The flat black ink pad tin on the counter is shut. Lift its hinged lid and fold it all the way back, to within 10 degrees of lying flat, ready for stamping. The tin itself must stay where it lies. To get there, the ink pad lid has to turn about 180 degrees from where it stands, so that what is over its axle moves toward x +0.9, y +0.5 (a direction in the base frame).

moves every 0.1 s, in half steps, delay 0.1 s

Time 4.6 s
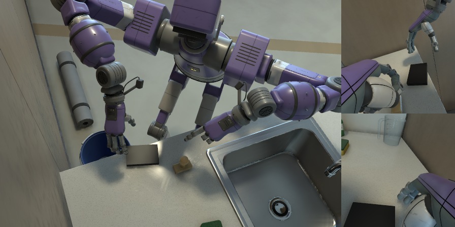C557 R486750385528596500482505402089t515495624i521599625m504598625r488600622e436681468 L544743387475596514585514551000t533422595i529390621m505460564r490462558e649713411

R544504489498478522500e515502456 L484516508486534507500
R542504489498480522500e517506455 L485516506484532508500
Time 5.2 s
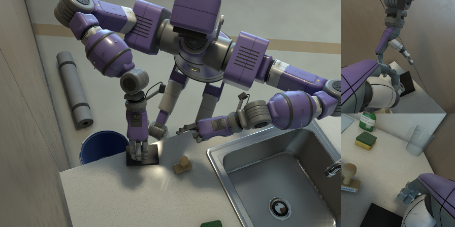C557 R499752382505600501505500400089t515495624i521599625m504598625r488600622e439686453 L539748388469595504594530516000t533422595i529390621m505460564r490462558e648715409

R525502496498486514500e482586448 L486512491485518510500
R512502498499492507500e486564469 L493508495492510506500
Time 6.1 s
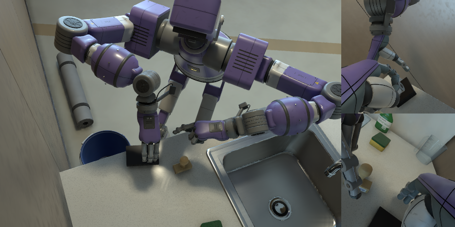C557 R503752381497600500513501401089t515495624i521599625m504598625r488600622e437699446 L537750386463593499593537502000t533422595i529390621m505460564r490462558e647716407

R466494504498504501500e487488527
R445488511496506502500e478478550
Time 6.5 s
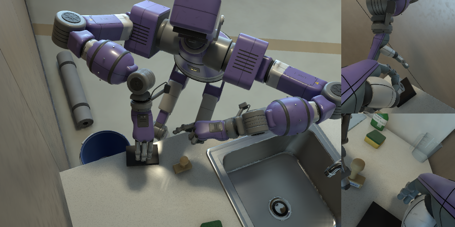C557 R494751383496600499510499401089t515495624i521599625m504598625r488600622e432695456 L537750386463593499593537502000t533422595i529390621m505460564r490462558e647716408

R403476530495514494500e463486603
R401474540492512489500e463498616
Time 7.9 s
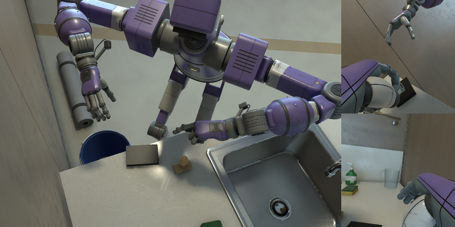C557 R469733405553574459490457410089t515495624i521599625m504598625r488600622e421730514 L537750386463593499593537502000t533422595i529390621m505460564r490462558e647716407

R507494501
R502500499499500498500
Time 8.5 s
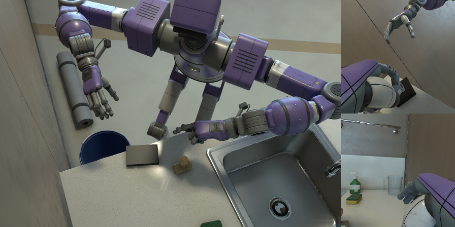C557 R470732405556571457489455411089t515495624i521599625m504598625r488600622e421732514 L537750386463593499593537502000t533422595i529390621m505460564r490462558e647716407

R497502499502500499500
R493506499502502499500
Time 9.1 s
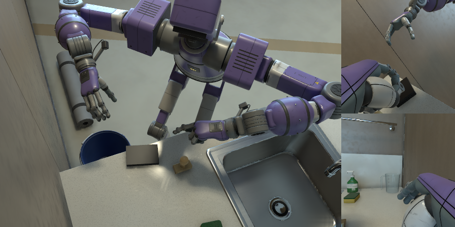C557 R467735404557570458485459410089t515495624i521599625m504598625r488600622e421738513 L537750386463593499593537502000t533422595i529390621m505460564r490462558e647716407

R489524488508504494500e501546481
R494530485511502494500e502550470
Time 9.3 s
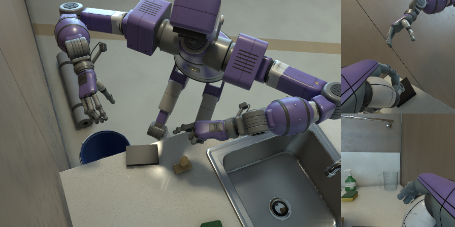C557 R466738403558570459483462409089t515495624i521599625m504598625r488600622e421743511 L537750386463593499593537502000t533422595i529390621m505460564r490462558e647716407

R502530478511500494500e503550458
R516532474512498496500e503550444
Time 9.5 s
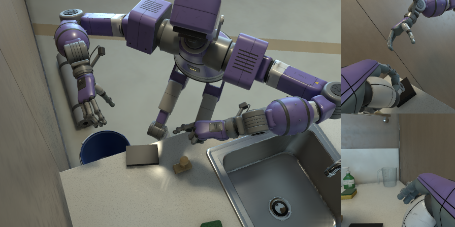C557 R466741401560571462482466408089t515495624i521599625m504598625r488600622e422748507 L537750386463593499593537502000t533422595i529390621m505460564r490462558e647715407

R526530468512494498500e503546433
R538528464514490502500e504540421
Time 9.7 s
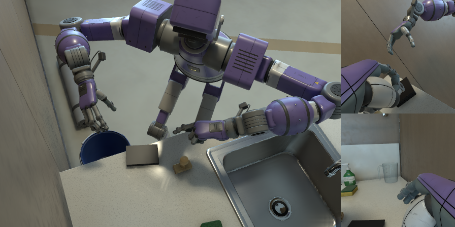C557 R469744398561572467484470406089t515495624i521599625m504598625r488600622e422753500 L537750386463593499593537502000t533422595i529390621m505460564r490462558e647716407

R548526462516488505500
R558524461516486510500
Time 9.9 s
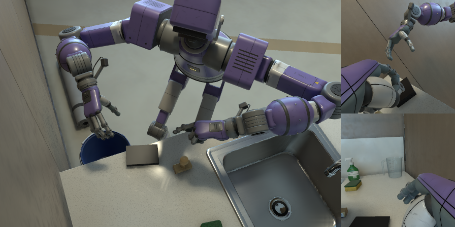C557 R474747394562574474489476404089t515495624i521599625m504598625r488600622e423756490 L537750386463593499593537502000t533422595i529390621m505460564r490462558e647715407

R566518461516486514500e510506398
R571514463515484519500e513490394
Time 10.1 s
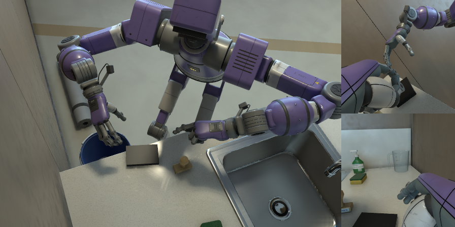C557 R481750390559579482495482402089t515495624i521599625m504598625r488600622e424758479 L537750386463593499593537502000t533422595i529390621m505460564r490462558e647715407

R570512466513484525500e514476398
R569510468511486530500e519466398
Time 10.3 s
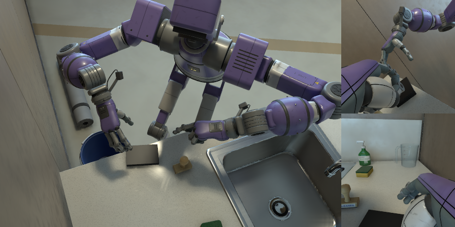C557 R488751387553584490503487401089t515495624i521599625m504598625r488600622e425755468 L537750386463593499593537502000t533422595i529390621m505460564r490462558e647715407

R563508474510488533500e521456406
R556504478508490537500e524448413
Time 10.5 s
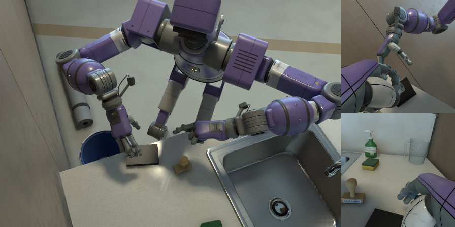C557 R495753384543590496509491401089t515495624i521599625m504598625r488600622e428751458 L537750386463593499593537502000t533422595i529390621m505460564r490462558e647716407

R545502483506492537500e527444423
R537500485504496538500e527444432
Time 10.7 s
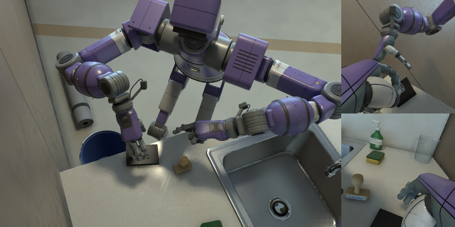C557 R500753382526596500513496401089t515495624i521599625m504598625r488600622e430745450 L537750386463593499593537502000t533422595i529390621m505460564r490462558e647715407

R529500487503498537500e526444441
R520498487501498533500e523448454
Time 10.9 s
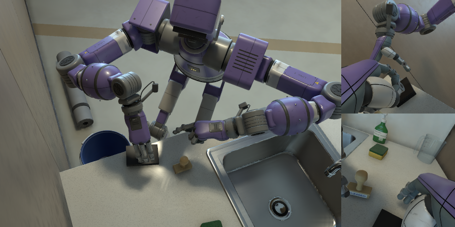C557 R502753381517599501514499401089t515495624i521599625m504598625r488600622e433739443 L537750386463593499593537502000t533422595i529390621m505460564r490462558e647716407

R513496491499500528500e521454467
R508496494499500523500e518462475
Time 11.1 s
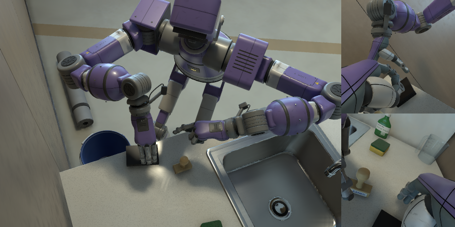C557 R503753380506600501514500401089t515495624i521599625m504598625r488600622e436734439 L537750386463593499593537502000t533422595i529390621m505460564r490462558e647716407

R506496495499500519500e513468482
R504500495499500512500
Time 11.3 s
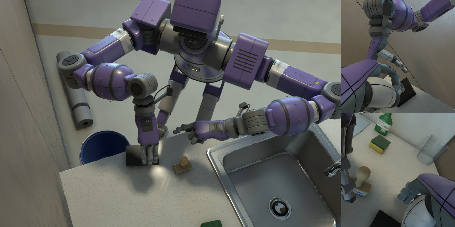C557 R503753379499600501514501401089t515495624i521599625m504598625r488600622e437730437 L537750386463593499593537502000t533422595i529390621m505460564r490462558e647715407

hold
R500500500
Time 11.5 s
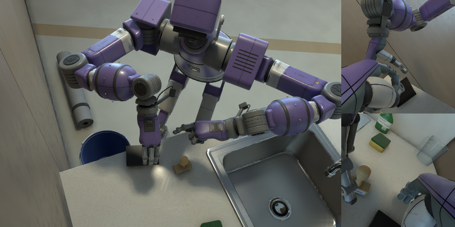C557 R503753379497600500514501401089t515495624i521599625m504598625r488600622e438730436 L537750386463593499593537502000t533422595i529390621m505460564r490462558e647715407

hold
hold
R499526503t500502500i500499500r500497500 L500520500500496500500
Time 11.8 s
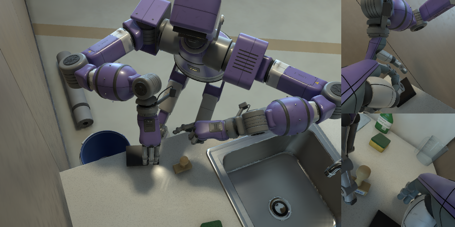C557 R503753379497600500514500401089t515495624i521599625m504598625r488599622e438730436 L537751386463593499593537502000t533422595i529390621m505460564r490462558e647715407

R499552503t500507501i500496501m500498500 L498542501500490500500
R498564501t500502500i500498500r500498500 L492556502500488500500
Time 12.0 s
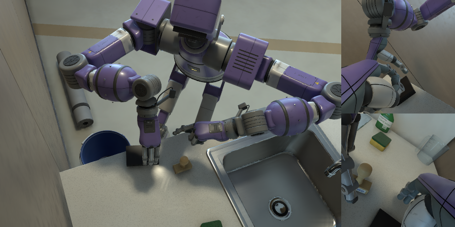C557 R503760379497600500514501401083t515499625i521596626m504597625r488597622e437733437 L536756386463593498593537506000t533422595i529390621m505460564r490462558e648716408

R500556500498502501500 L488560502500486500500
R500542500 L486558503500486500500e487500484
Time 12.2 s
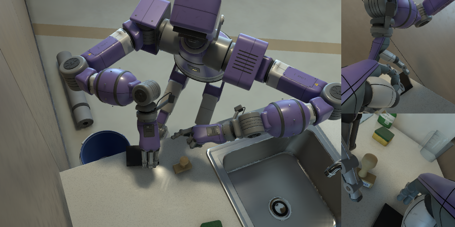C557 R503764379496600500513500401083t515498624i521596625m504597625r488597622e437737438 L535761386463593496592537510000t533422595i529390621m505460564r490462558e647716406

R500528500500500500500 L484552504500490500500
R500518500 L480542501500494500500
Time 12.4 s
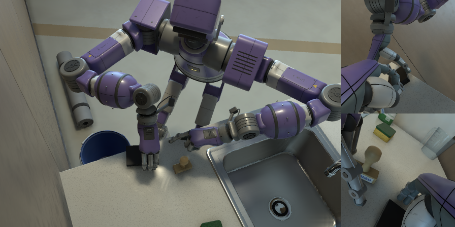C557 R503768379496600500513500401084t515497624i521596625m504596625r488597622e437739438 L533768387463593495592537514000t533422595i529390621m505460564r490462558e645716404

R500512500 L478530498
L485516497
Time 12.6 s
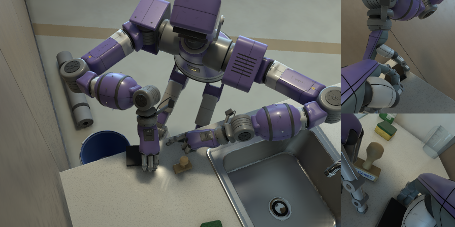C557 R503768379496600499513500401084t515497624i521596625m504596625r488597622e437739439 L531771386463593495592537514000t533422595i529390621m505460564r490462558e642715401

hold
hold
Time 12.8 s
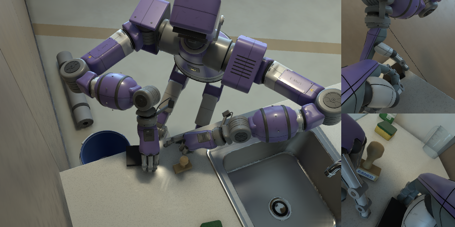C557 R503768379496600499513500401084t515497624i521596625m504596625r488597622e437739439 L530771386463593495592537514000t533422595i529390621m505460564r490462558e641715400

hold
R500498500t500506500i500494500m500495500r500495500 L497506499
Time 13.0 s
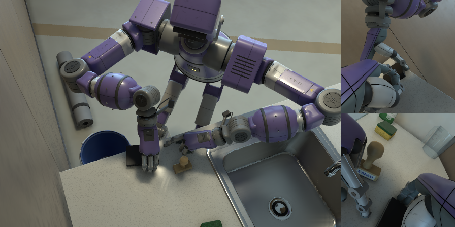C557 R503768379496600499513500401084t515497624i521596625m504596625r488597622e437739439 L530771386463593495592537514000t533422595i529390621m505460564r490462558e641715400

R500492500 L495512498
Rt500506500i500494500m500495500r500495500 L493512499
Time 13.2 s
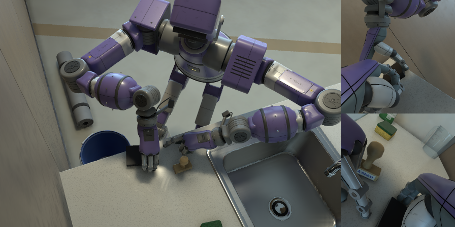C557 R503768379496600500513500401075t515502624i521591625m504593625r488593622e437739439 L530772386463593495592537514000t533422595i529390621m505460564r490462558e641715399

Rt500506500i500494500m500495500r500495500 L493508499
Rt500506500i500494500m500495500r500495500 L495508498
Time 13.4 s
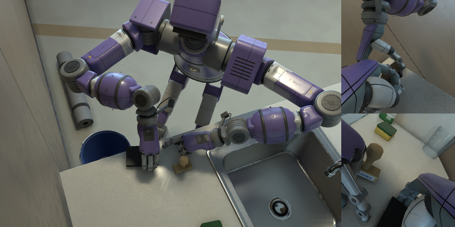C557 R503768379496600500513500401071t515504624i521589625m504590625r488590622e437739439 L529773386463593494592537514000t533422595i529390621m505460564r490462558e640716398

Rt500501500i500499500m500495500r500495500 L496508497
Rt500501500i500499500m500500501r500495500
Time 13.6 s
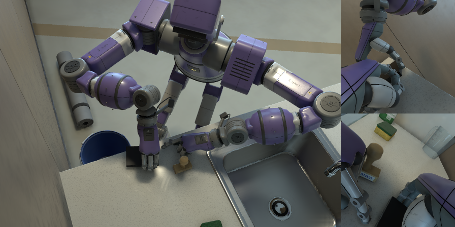C557 R503768379496600500513500401069t515504624i521589625m504588625r488587622e437739438 L529774386463593494592537514000t533422595i529390621m505460564r490462558e639716398

Rt501519500i500490500m500496500r500495500
Rt502537495i499480499m500491499
